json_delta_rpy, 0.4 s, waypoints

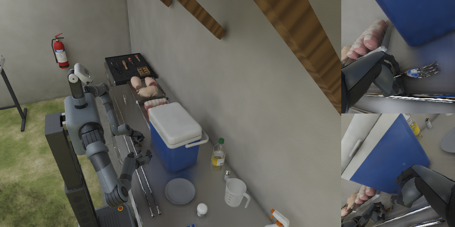R 375 -20 142, 23 95 -22, 92 -28 -27, 35, tips 17 21 123, 26 73 124, 6 73 125, -15 73 121. L 395 231 2, -1 -1 -100, -91 -42 1, 9, tips 17 -29 108, 25 -64 109, 6 -44 75, -13 -40 67. Camera 101 -1167 1363, 30 74 -60, 93 -37 1

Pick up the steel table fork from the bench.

{"right": {"position": {"x": -0.2, "y": 0.0, "z": 0.2}, "thumb": {"thumb_x": 0.1, "thumb_y": -0.3, "thumb_z": 0.0}, "index": {"index_x": -0.1, "index_y": 0.0, "index_z": -0.1}, "ring": {"ring_x": -0.5, "ring_y": 0.6, "ring_z": 0.0}}, "left": {"position": {"x": 1.1, "y": 0.1, "z": 1.9}, "rotation": {"roll": 0.0, "pitch": -0.1, "yaw": 0.0}, "grip": 0.01, "thumb": {"thumb_x": -0.3, "thumb_y": -3.0, "thumb_z": -0.6}, "index": {"index_x": -1.3, "index_y": 8.2, "index_z": -0.2}, "middle": {"middle_x": 0.0, "middle_y": -0.1, "middle_z": 0.0}, "ring": {"ring_x": 0.0, "ring_y": -0.2, "ring_z": 0.4}}}
